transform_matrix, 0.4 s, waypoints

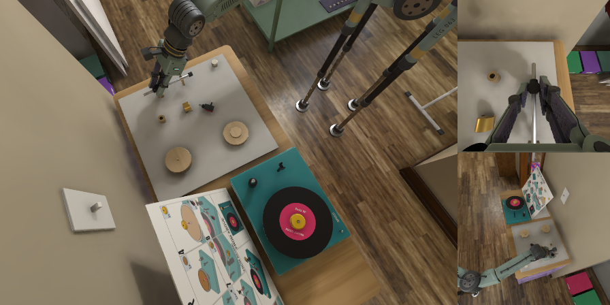R 905 -432 52, 56 -22 -80, -37 -93 0, 21. Base. Camera 1047 31 683, -19 -22 -96, -67 75 -4
matrix: 0.746 -0.367 0.555 0.905 -0.295 -0.930 -0.219 -0.432 0.597 0.000 -0.802 0.052; gripper: 0.021
base: 0.000 0.000 0.000

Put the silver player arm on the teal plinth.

matrix: 0.746 -0.368 0.555 0.905 -0.294 -0.930 -0.220 -0.407 0.597 0.001 -0.802 0.084; gripper: 0.000
